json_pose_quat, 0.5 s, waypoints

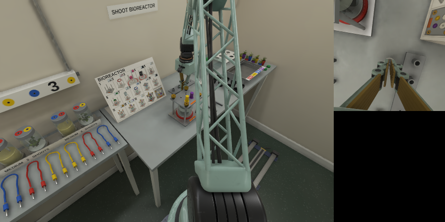R 655 -563 53, 0 0 -100, 100 9 0, 5. Base. Camera 42 154 738, 53 -48 -69, -67 -74 0
{"arm": {"position": [0.655, -0.563, 0.053], "rotation": [0.002, 0.676, 0.737, -0.001], "gripper": 0.005}, "base": [0.000, 0.000, 0.000]}

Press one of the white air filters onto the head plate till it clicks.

{"arm": {"position": [0.620, -0.531, 0.211], "gripper": 0.000}}
